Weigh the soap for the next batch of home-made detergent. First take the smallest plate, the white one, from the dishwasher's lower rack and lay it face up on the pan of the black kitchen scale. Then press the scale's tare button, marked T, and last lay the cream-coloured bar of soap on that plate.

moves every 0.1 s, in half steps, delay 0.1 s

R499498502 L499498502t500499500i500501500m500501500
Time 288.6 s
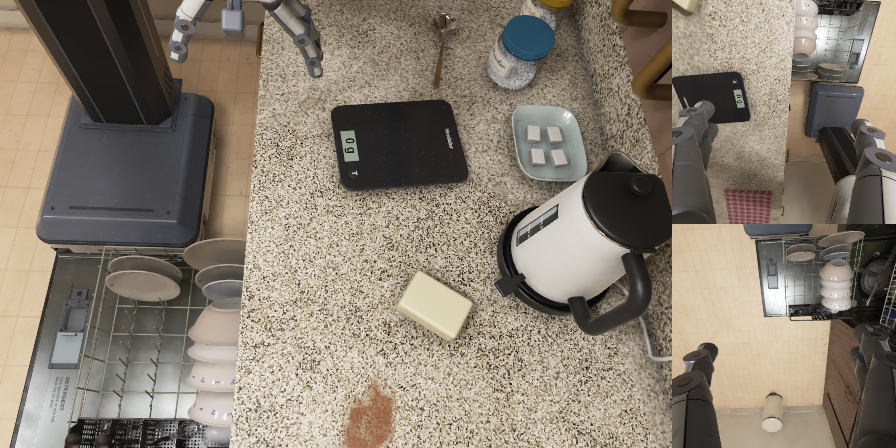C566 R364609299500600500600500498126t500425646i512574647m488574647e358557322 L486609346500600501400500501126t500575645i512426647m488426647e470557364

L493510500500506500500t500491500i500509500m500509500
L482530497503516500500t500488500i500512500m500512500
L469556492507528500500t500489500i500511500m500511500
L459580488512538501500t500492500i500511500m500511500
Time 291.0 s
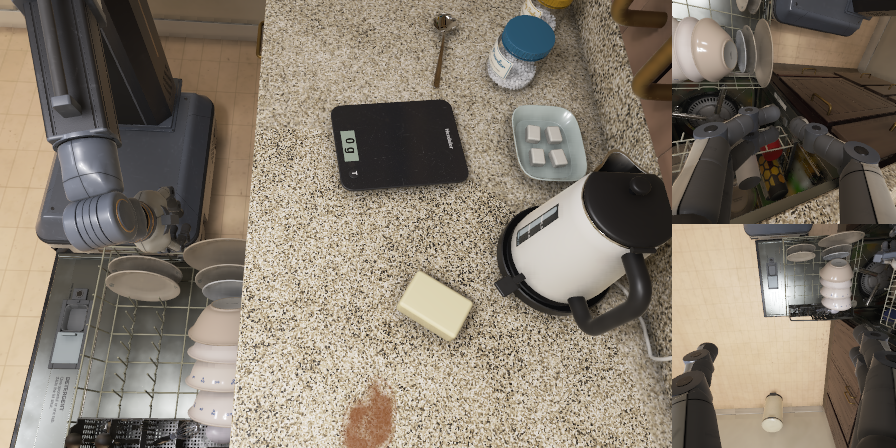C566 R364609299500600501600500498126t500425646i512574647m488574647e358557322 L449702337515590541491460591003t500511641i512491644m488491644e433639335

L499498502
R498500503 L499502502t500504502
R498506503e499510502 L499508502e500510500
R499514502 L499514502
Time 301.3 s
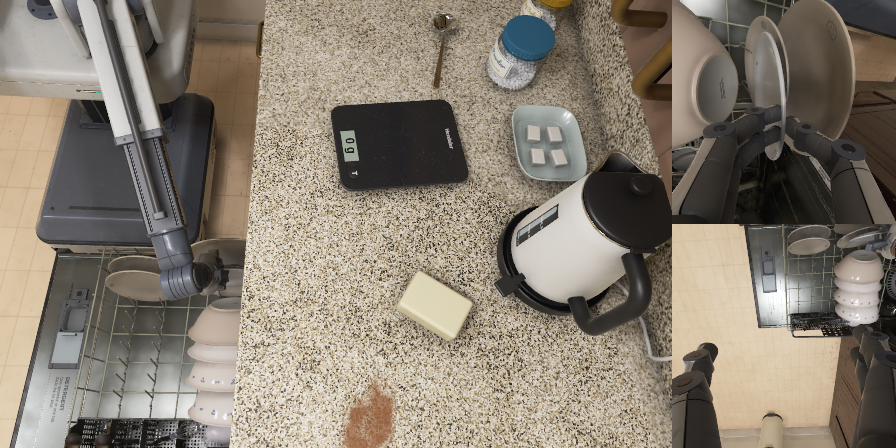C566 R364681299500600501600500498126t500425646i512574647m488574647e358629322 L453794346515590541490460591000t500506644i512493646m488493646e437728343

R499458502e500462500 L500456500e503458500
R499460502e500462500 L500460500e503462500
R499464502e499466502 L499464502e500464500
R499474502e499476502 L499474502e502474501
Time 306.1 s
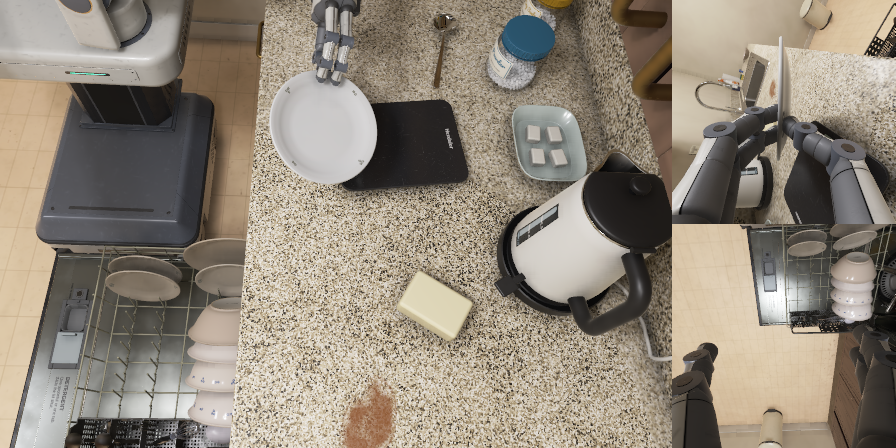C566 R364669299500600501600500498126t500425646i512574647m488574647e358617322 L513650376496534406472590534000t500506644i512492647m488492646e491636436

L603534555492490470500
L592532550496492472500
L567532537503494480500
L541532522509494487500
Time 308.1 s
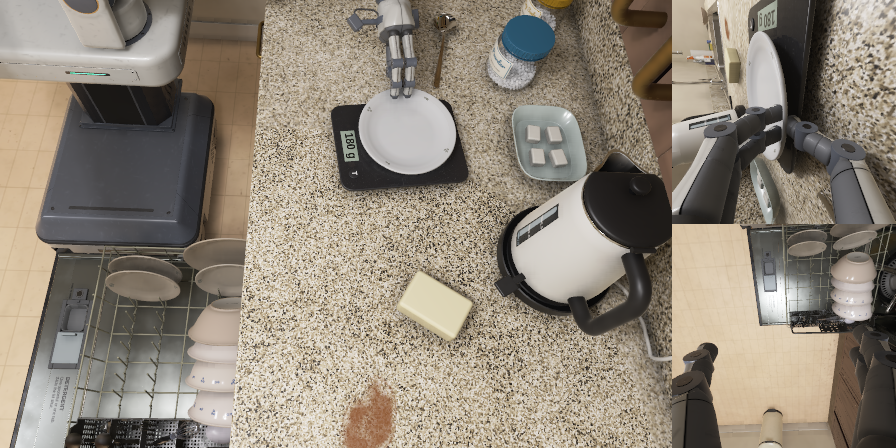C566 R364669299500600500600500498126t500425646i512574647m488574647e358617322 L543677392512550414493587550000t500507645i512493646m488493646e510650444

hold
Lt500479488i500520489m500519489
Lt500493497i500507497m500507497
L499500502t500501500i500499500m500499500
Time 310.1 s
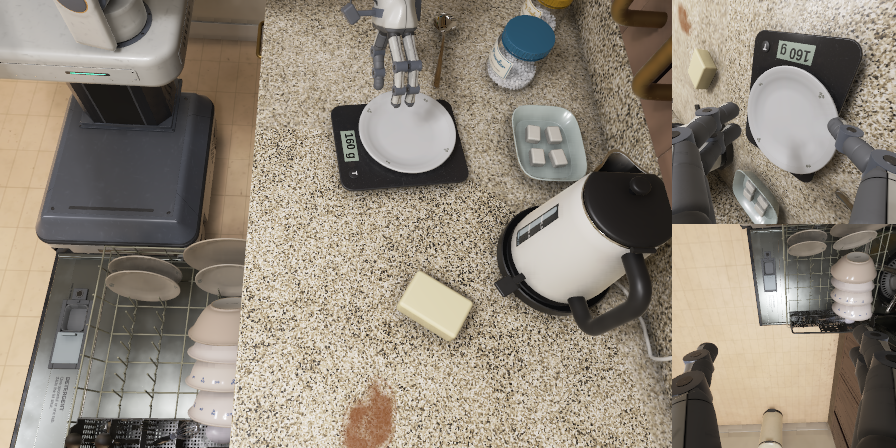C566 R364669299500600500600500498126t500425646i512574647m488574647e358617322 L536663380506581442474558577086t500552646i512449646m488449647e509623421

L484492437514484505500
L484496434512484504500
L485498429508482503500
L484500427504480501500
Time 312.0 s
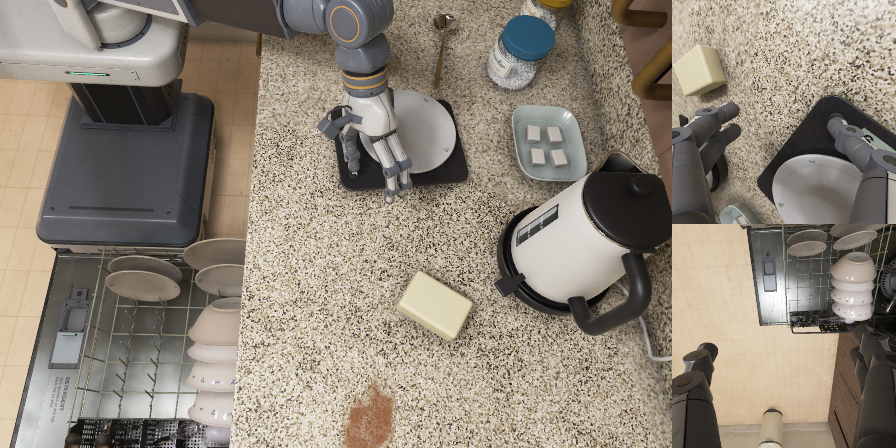C566 R364669299500600500600500498126t500425646i512574647m488574647e358617322 L529670343518588457447546571086t500552646i512449646m488449647e498624383

L500516500
L499512502
hold
Lt500503500
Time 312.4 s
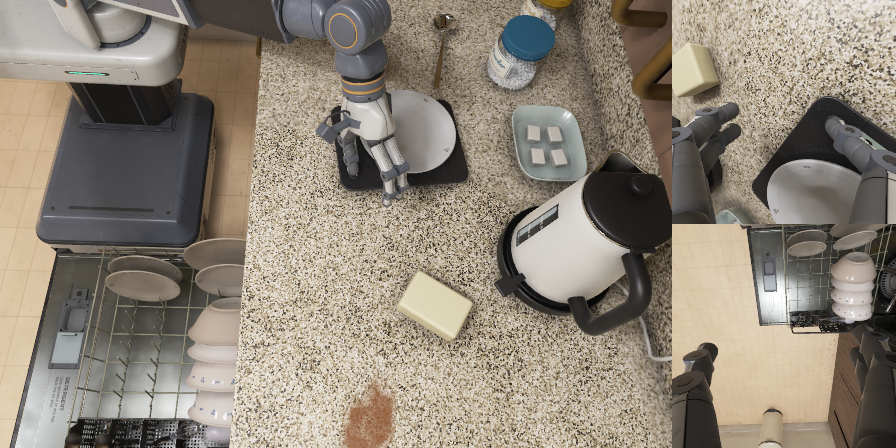C566 R364669299500600500600500498126t500425646i512574647m488574647e358617322 L529672344518589458447545572083t500549645i512449646m488449647e498626383

Lt500504500
L502504497t500505500
L502484497497498498500
L501460496496496499500t500505500
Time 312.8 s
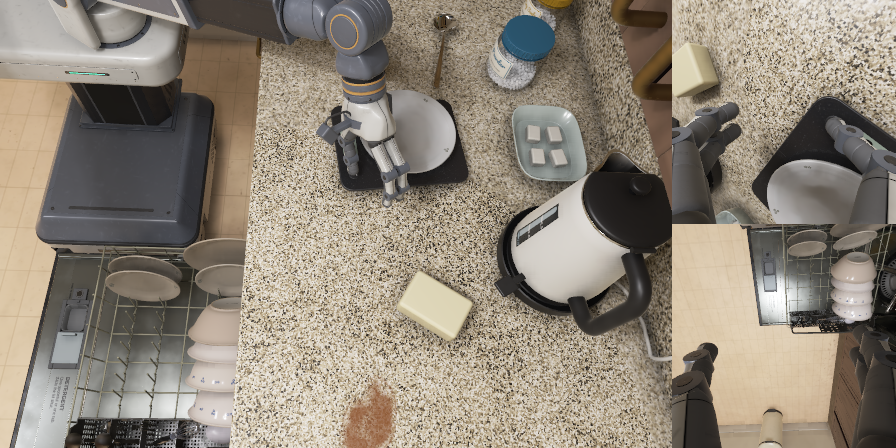C566 R364669299500600500600500498126t500425646i512574647m488574647e358617322 L529672343518589458446545572085t500551645i512449646m488449647e498626382

L501452488493484502500
L503460480492468504500t500499500
L505478469490456507500
L506490465489448509500
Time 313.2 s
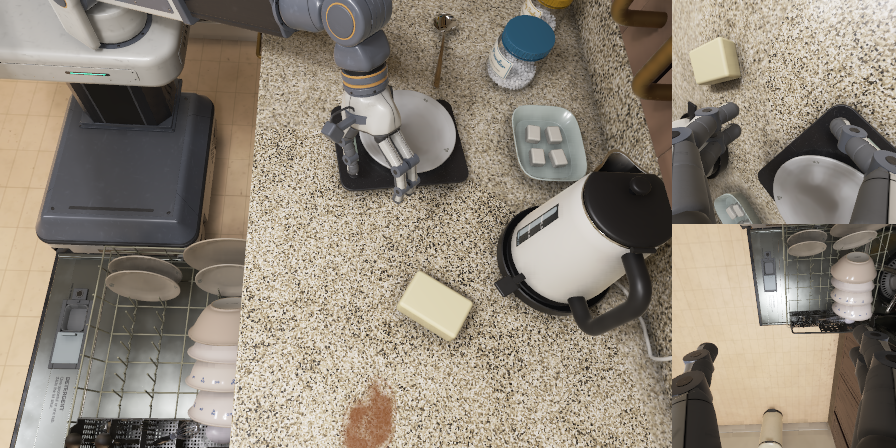C566 R364669299500600500600500498126t500425646i512574647m488574647e358617322 L530664340523588458434546559087t500554645i512449646m488449647e497620380

L507496463486446509500
L507498463483446510500t500499500
L507498463480448510500
L507498463479448509500
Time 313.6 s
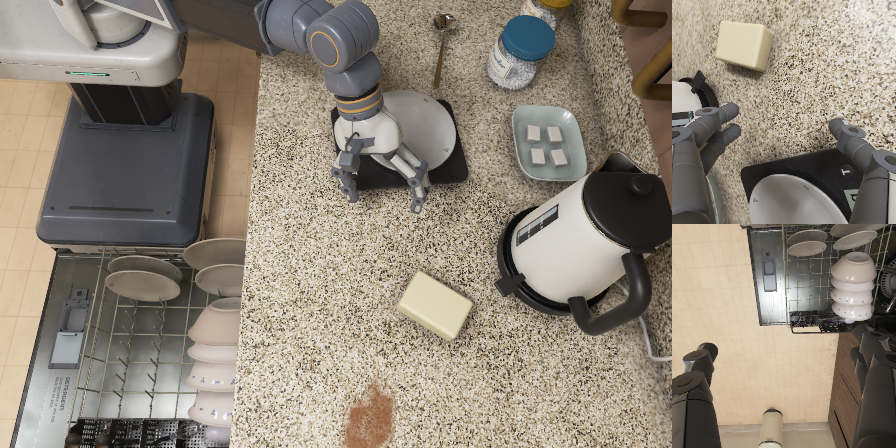C566 R364669299500600500600500498126t500425646i512574647m488574647e358617322 L532664331534585459414545523086t500553645i512449646m488449647e493620372

L506498462479448509500
L506498462477450508500
L508496461474450508500
L508496461471452509500
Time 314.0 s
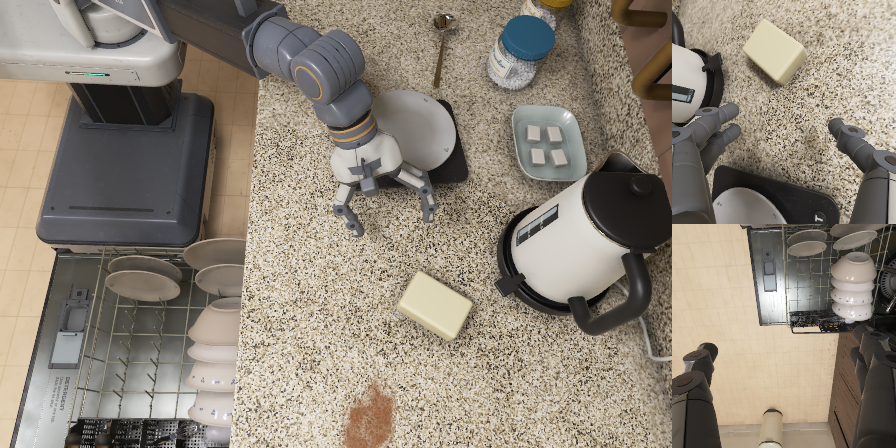C566 R364669299500600500600500498126t500425646i512574647m488574647e358617322 L535664322544581460410540481086t500552645i512449646m488449647e490622364

L507498463471452509500
L507498463470452508500
L508498461467454508500
L507496463467456508500
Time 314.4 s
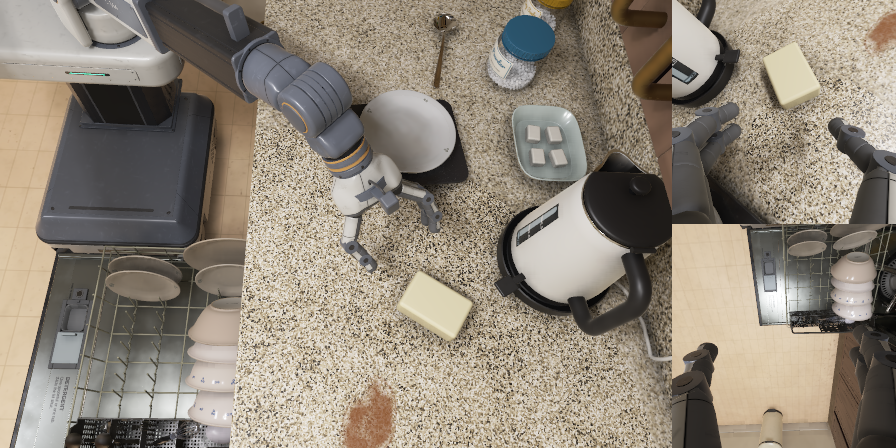C566 R364669299500600500600500498126t500425646i512574647m488574647e358617322 L537664314554575461422526442086t500552645i512449646m488449647e487625356

L508496466467460508500
L505498469470466508500
L503498475476474505500
L502496484483482503500
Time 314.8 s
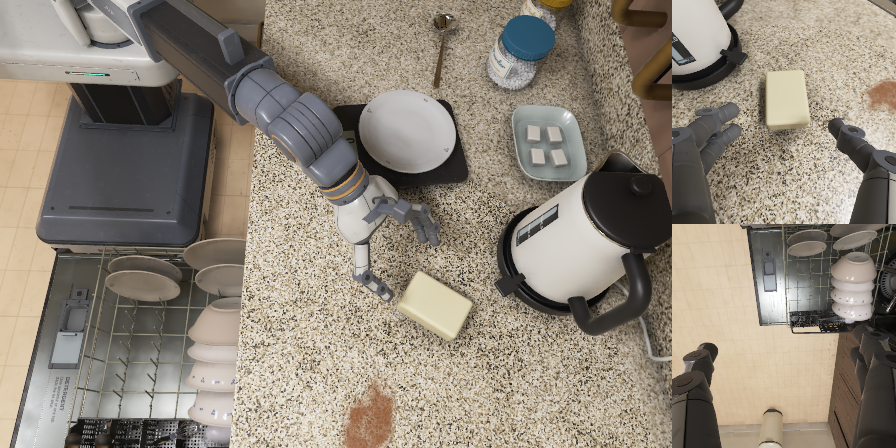C566 R364669299500600500600500498126t500425646i512574647m488574647e358617322 L539664306561569460441505419086t500552645i512449646m488449647e486628349

L501496496492490501500
hold
hold
L512516494498500499500i500501500
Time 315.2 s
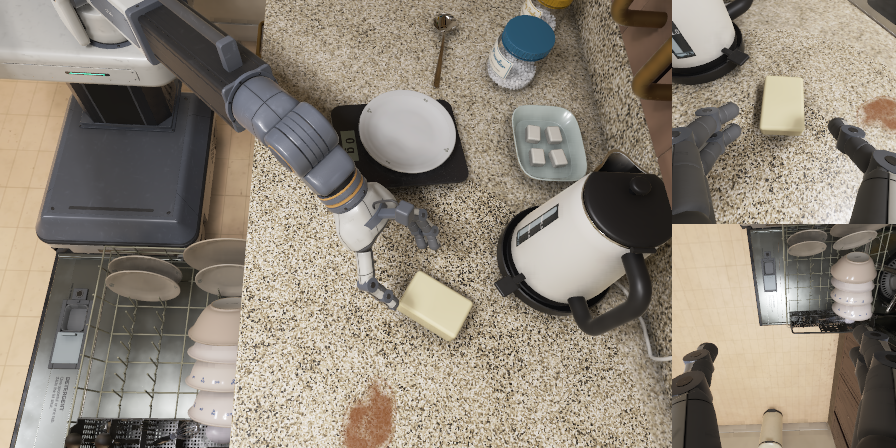C566 R364669299500600501600500498126t500425646i512574647m488574647e358617322 L539664304563567461447500416086t500552645i512449646m488449647e485629347

L525536483t500494500i500505500m500504500
L531544481500498500500t500497500i500502500m500502500
L531540481t500492500i500506500m500506500
L529534484t500501500i500499500m500500499
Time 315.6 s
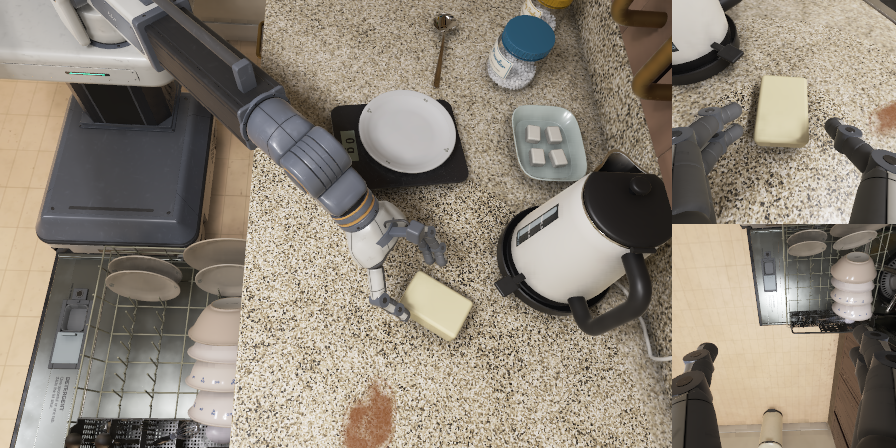C566 R364669299500600501600500498126t500425646i512574647m488574647e358617322 L545672301563567461447500415080t500549645i512452646m488452647e489635344

L524530488m500499500
L520524490
L517520490
L511512495
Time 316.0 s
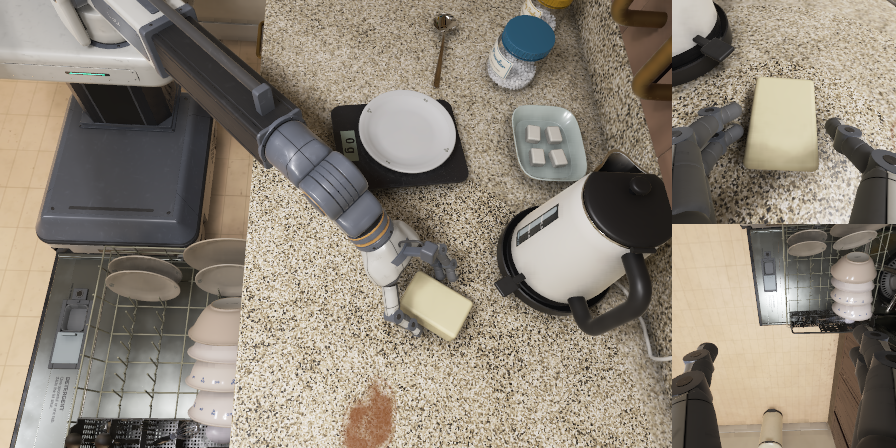C566 R364669299500600500600500498126t500425646i512574647m488574647e358617322 L550679297563567461447500415081t500549645i512452646m488451647e494641341

L503500500
hold
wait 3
Lt500491500i500509500m500508500
Lt500488500i500512500m500512500
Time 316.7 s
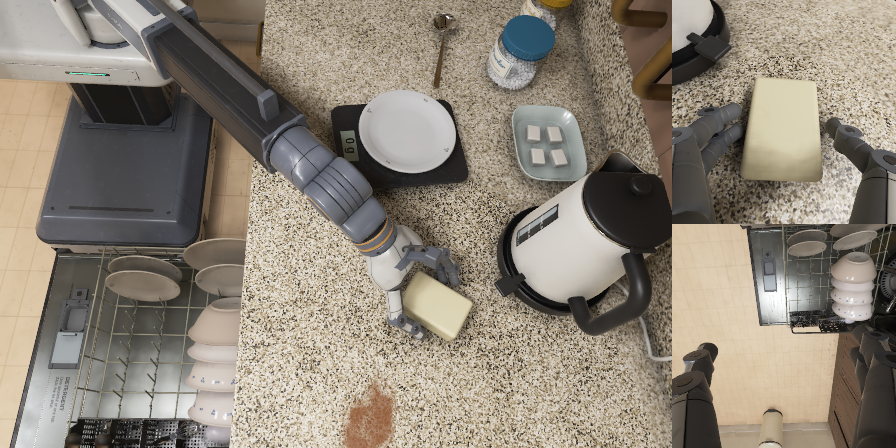C566 R364669299500600501600500498126t500425646i512574647m488574647e358617322 L551680297563567461447500415081t500550645i512452646m488451647e496643340

Lt500489500i500512500m500512500
L499496502t500491500i500512500m500512500
Lt500498500i500502500m500502500
Lt500489498i500507499m500506499
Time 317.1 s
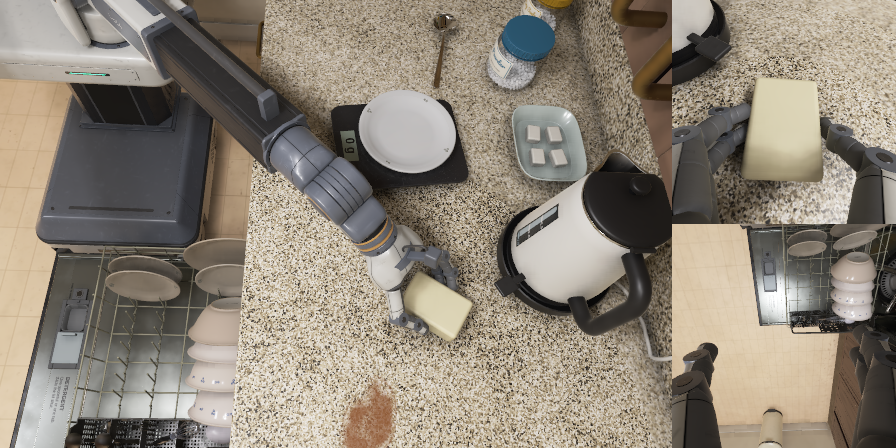C566 R364669299500600501600500498126t500425646i512574647m488574647e358617322 L551680297563567461447500415062t500540646i512462647m488462647e496643340

Lt500481496i500512498m500511498
Lt500479496i500514498m500514498
Lt500478495i500517497m500516497
Lt500479496m500517497
L498482503
L498458503
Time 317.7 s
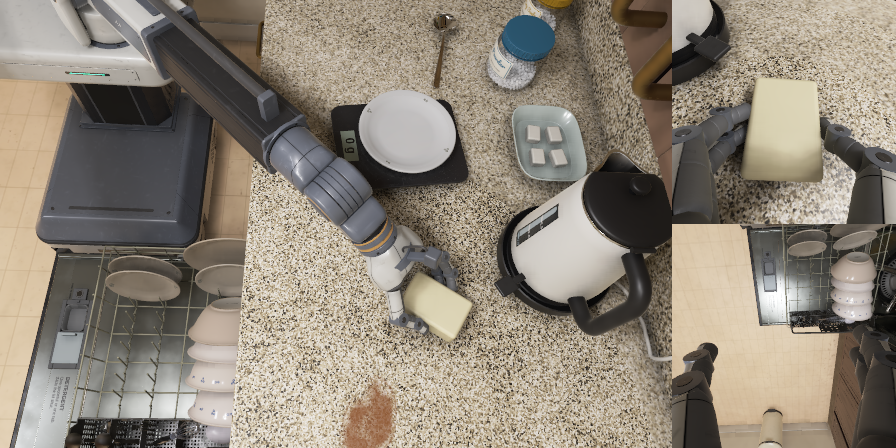C566 R364669299500600501600500498126t500425646i512574647m488574647e358617322 L551680297563567461447500415059t500539645i512462647m488462647e496643340

L496438522
R498496503 L494434552500498500500
L492448586500496500500
L489472613499494502500
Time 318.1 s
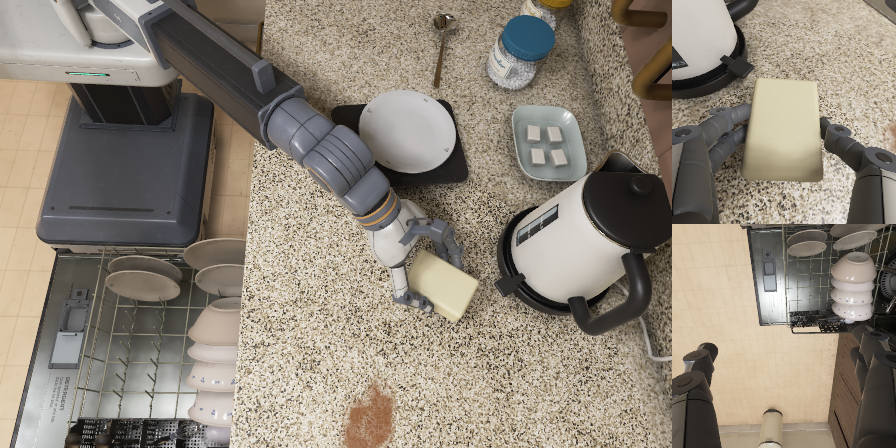C566 R364669299500600501600500498126t500425646i512574647m488574647e358617322 L551669304564567462448500415059t500539645i512462647m488462647e495634344

L489488631500494500500
L488490635500492500500
L488490635500492500500
L488492632500492500500
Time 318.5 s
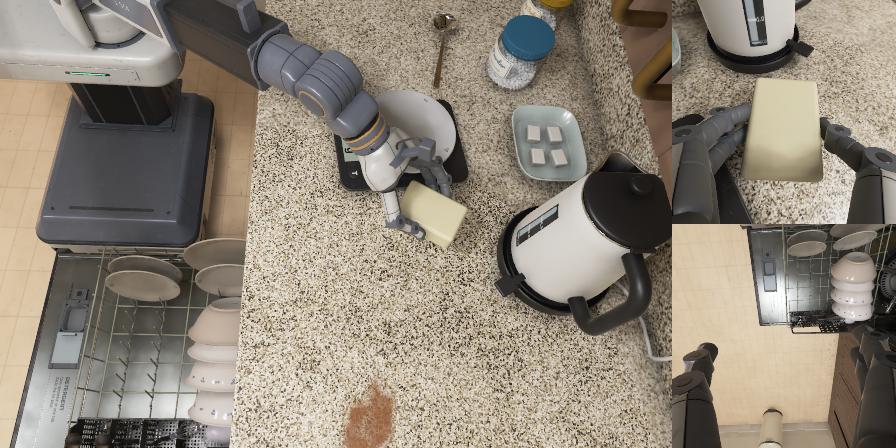C566 R364669299500600501600500498126t500425646i512574647m488574647e358617322 L548666332565567465453499412059t500539645i512462647m488462647e490632367

L489492631500490500500
L489492631500488500500
L490496619501488498500
L490506599501490498500
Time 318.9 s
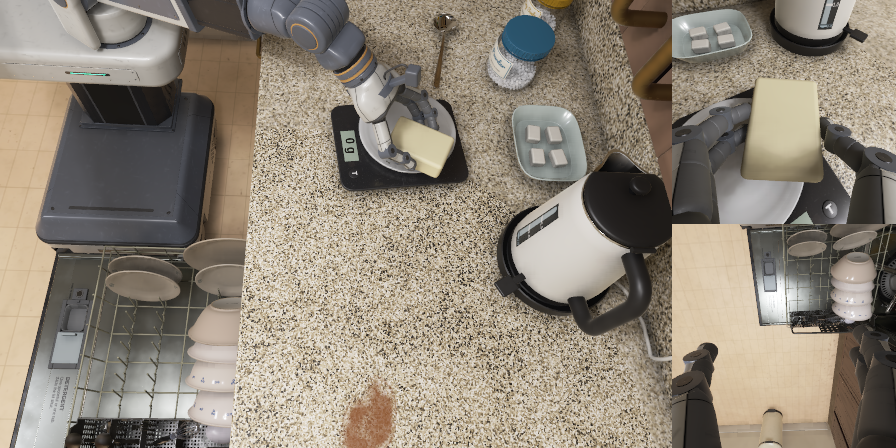C566 R364669299500600501600500498126t500425646i512574647m488574647e358617322 L546665361568567469459499409059t500539645i512462647m488462647e485632390

L493520567
L497532535500496500500
L499534512
L498526503
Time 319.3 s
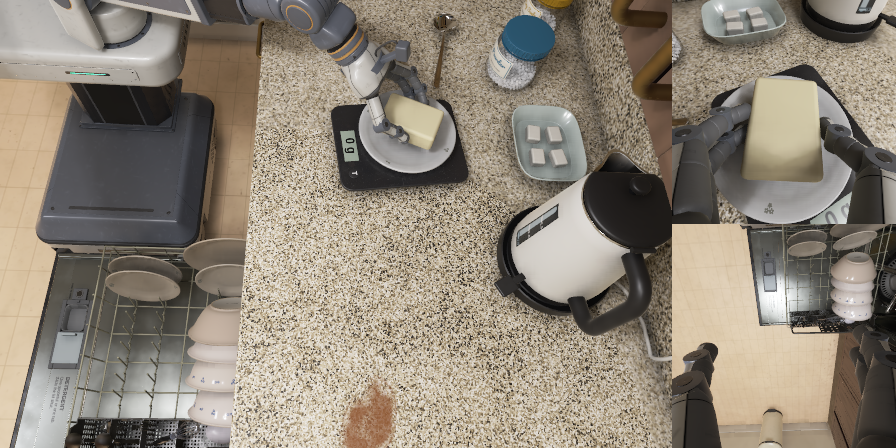C566 R364669299500600501600500498126t500425646i512574647m488574647e358617322 L545671373569567472463499407059t500539645i512462647m488462647e481637402

L497516500
hold
hold
hold
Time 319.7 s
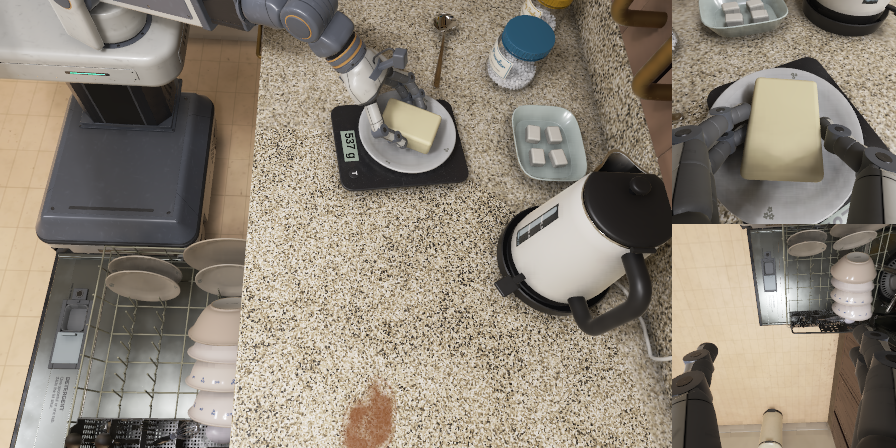C566 R364669299500600500600500498126t500425646i512574647m488574647e358617322 L545674373570566472463500407059t500539645i512462646m488462647e481640402

Lt500489498i500509499m500508499
L499500502t500501500i500501500m500501500
L499498502t500502500i500499500m500499500
L497494500t500502500i500497500m500497500
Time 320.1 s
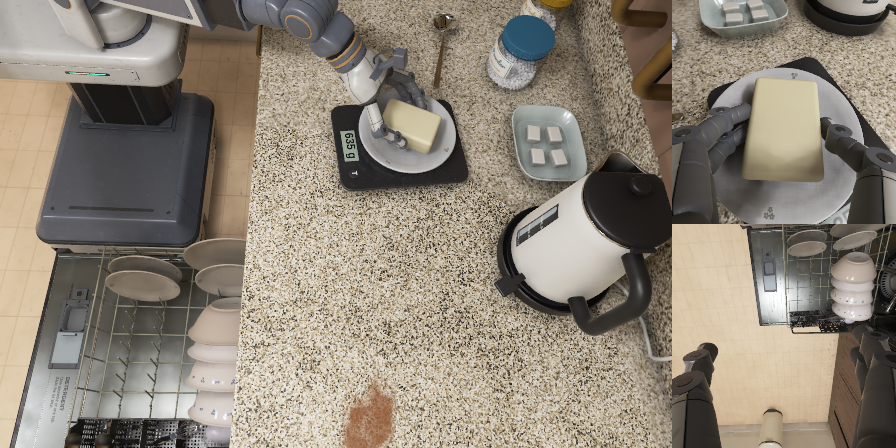C566 R364669299500600500600500498126t500425646i512574647m488574647e358617322 L545674373570566472463500407062t500540645i512462647m488461647e481640402

L488482503t500503500i500496500m500496500
L479466509t500507500i500492500m500492500
L473458513t500515500i500485500m500485500
L471458509t500515500i500484500m500485500
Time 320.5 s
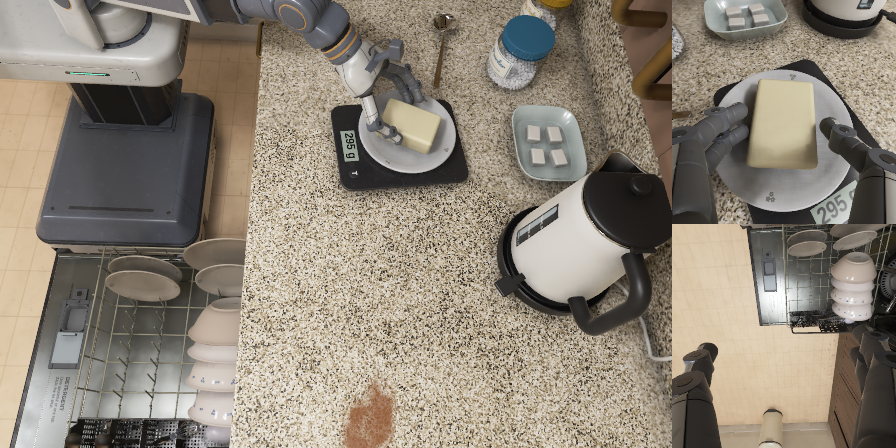C566 R364669299500600500600500498126t500425646i512574647m488574647e358617322 L542670374569567472463500407073t500546645i512456647m488455647e479638403

L467454501i500489500
L462448494
L454440481
L448436472
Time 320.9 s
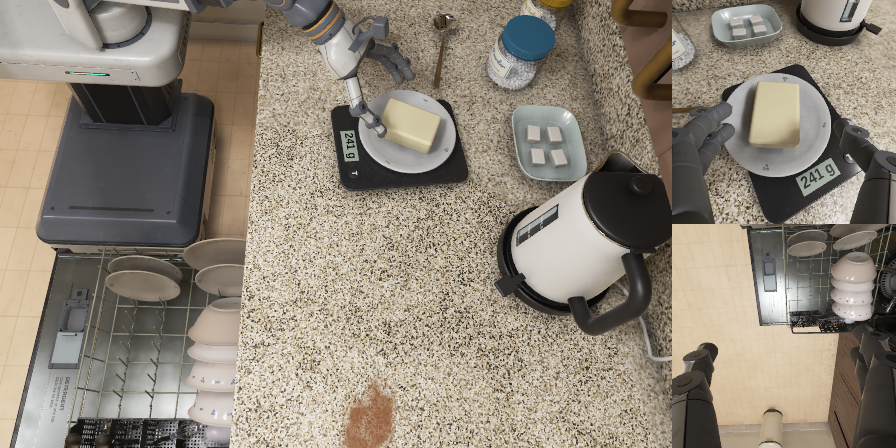C566 R364669299500600500600500498126t500425646i512574647m488574647e358617322 L535660373569567472463500407099t500558645i512442647m488443647e473630403

L453444473
L466458482
L481478491
L494492498
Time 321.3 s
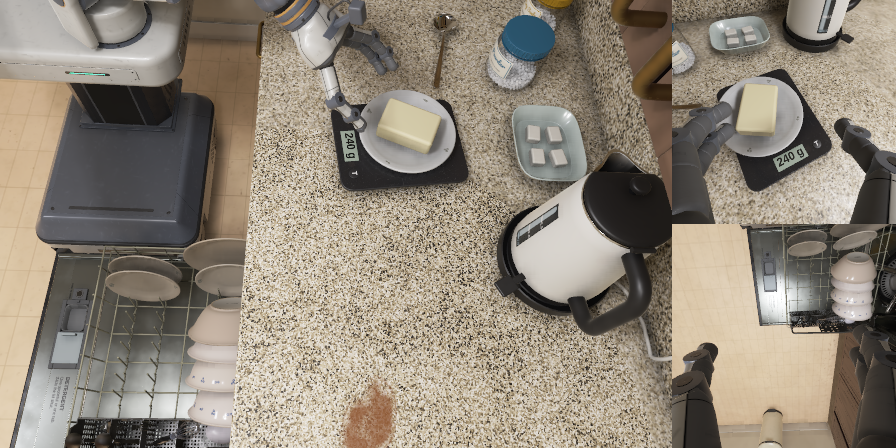C566 R364669299500600500600500498126t500425646i512574647m488574647e358617322 L526649368569566472463500407099t500559645i512442647m488442647e466621399

hold
hold
hold
hold
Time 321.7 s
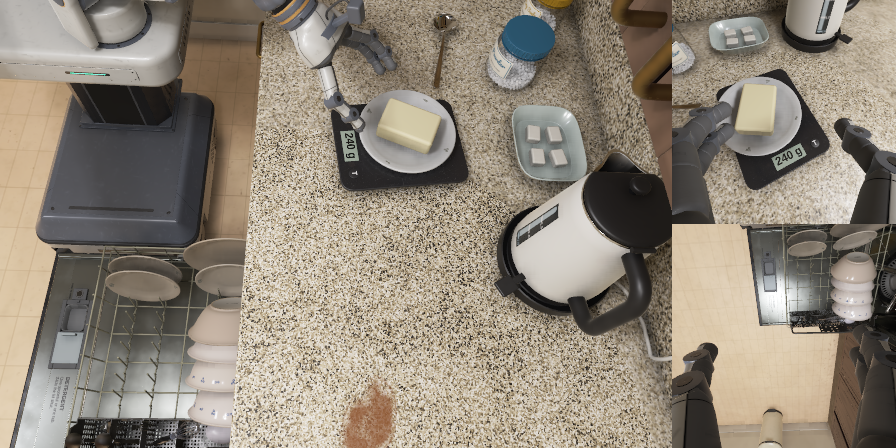C566 R364669299500600500600500498126t500425646i512574647m488574647e358617322 L526649368569567472463500407099t500559645i512442647m488442647e466621398

hold
hold
hold
hold
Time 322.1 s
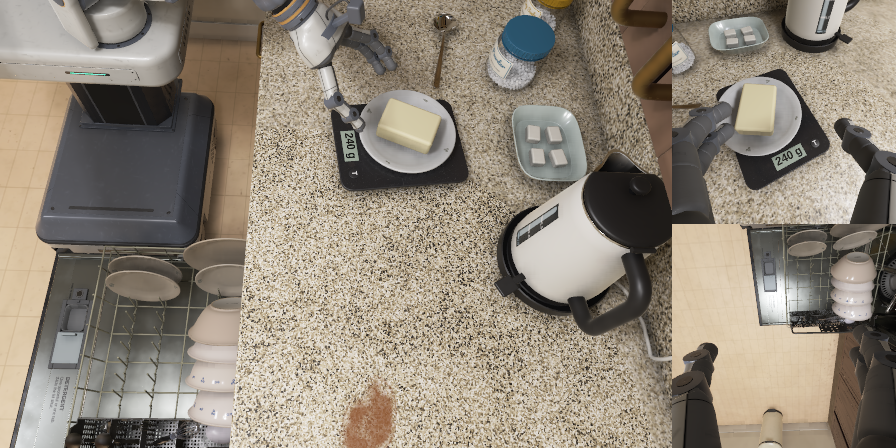C566 R364669299500600500600500498126t500425646i512574647m488574647e358617322 L526649368569567472463500407099t500559645i512442647m488442647e466621398

done
